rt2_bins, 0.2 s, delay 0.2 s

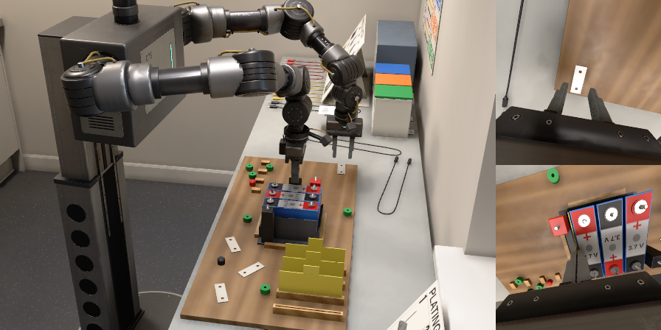R 490 62 136, 0 -1 -100, 10 -99 1, 0. L 580 367 72, 0 0 -100, -99 -13 0, 39. Base. Camera 798 -1446 1009, -25 84 -48, 96 28 -1

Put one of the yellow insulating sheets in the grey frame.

0 128 128 128 128 128 128 222 128 128 128 128 128 128 165 128 128 128
